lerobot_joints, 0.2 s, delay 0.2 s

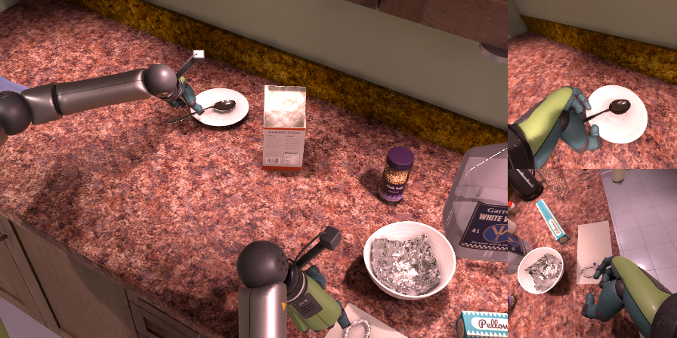R joints 71 48 -58 109 51 -100 155, 611 -234 160, 60 44 -67, 8 -87 -49, 18, tips 17 24 106, 17 71 108, 6 44 75, -10 41 66, -21 39 60. L joints 68 47 -63 74 37 -79 116, 719 429 56, 47 -19 -86, -17 -98 13, 19, tips 17 -23 106, 17 -71 108, 6 -43 74, -10 -41 66, -22 -40 59. Camera 199 -604 1023, 39 57 -72, 84 -55 1
{"right_j1.pos": 71.5, "right_j2.pos": 47.6, "right_j3.pos": -57.7, "right_j4.pos": 109.4, "right_j5.pos": 50.7, "right_j6.pos": -99.8, "right_j7.pos": 154.8, "right_grip.pos": 19, "right_thumb_x.pos": 16.7, "right_thumb_y.pos": 23.8, "right_thumb_z.pos": 106.2, "right_index_x.pos": 16.8, "right_index_y.pos": 70.5, "right_index_z.pos": 107.7, "right_middle_x.pos": 6.5, "right_middle_y.pos": 43.9, "right_middle_z.pos": 74.5, "right_ring_x.pos": -10.1, "right_ring_y.pos": 40.7, "right_ring_z.pos": 66.1, "right_little_x.pos": -21.5, "right_little_y.pos": 39.0, "right_little_z.pos": 59.7, "left_j1.pos": 68.2, "left_j2.pos": 47.5, "left_j3.pos": -62.7, "left_j4.pos": 73.9, "left_j5.pos": 36.6, "left_j6.pos": -78.7, "left_j7.pos": 115.8, "left_grip.pos": 20, "left_thumb_x.pos": 16.5, "left_thumb_y.pos": -23.0, "left_thumb_z.pos": 106.4, "left_index_x.pos": 16.8, "left_index_y.pos": -70.6, "left_index_z.pos": 107.8, "left_middle_x.pos": 5.9, "left_middle_y.pos": -43.3, "left_middle_z.pos": 74.3, "left_ring_x.pos": -9.9, "left_ring_y.pos": -40.5, "left_ring_z.pos": 66.4, "left_little_x.pos": -21.8, "left_little_y.pos": -39.6, "left_little_z.pos": 59.2}

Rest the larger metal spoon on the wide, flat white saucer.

{"right_j1.pos": 71.5, "right_j2.pos": 47.6, "right_j3.pos": -57.7, "right_j4.pos": 109.4, "right_j5.pos": 50.7, "right_j6.pos": -99.8, "right_j7.pos": 154.8, "right_grip.pos": 19, "right_thumb_x.pos": 16.6, "right_thumb_y.pos": 23.8, "right_thumb_z.pos": 106.2, "right_index_x.pos": 16.5, "right_index_y.pos": 71.0, "right_index_z.pos": 107.5, "right_middle_x.pos": 6.5, "right_middle_y.pos": 43.9, "right_middle_z.pos": 74.6, "right_ring_x.pos": -9.7, "right_ring_y.pos": 40.7, "right_ring_z.pos": 66.2, "right_little_x.pos": -21.2, "right_little_y.pos": 39.0, "right_little_z.pos": 60.0, "left_j1.pos": 69.7, "left_j2.pos": 55.4, "left_j3.pos": -61.4, "left_j4.pos": 87.1, "left_j5.pos": 40.5, "left_j6.pos": -85.9, "left_j7.pos": 117.4, "left_grip.pos": 20, "left_thumb_x.pos": 16.9, "left_thumb_y.pos": -22.5, "left_thumb_z.pos": 107.1, "left_index_x.pos": 16.9, "left_index_y.pos": -70.7, "left_index_z.pos": 107.7, "left_middle_x.pos": 6.0, "left_middle_y.pos": -43.3, "left_middle_z.pos": 74.4, "left_ring_x.pos": -9.9, "left_ring_y.pos": -41.3, "left_ring_z.pos": 66.0, "left_little_x.pos": -21.7, "left_little_y.pos": -39.6, "left_little_z.pos": 59.3}
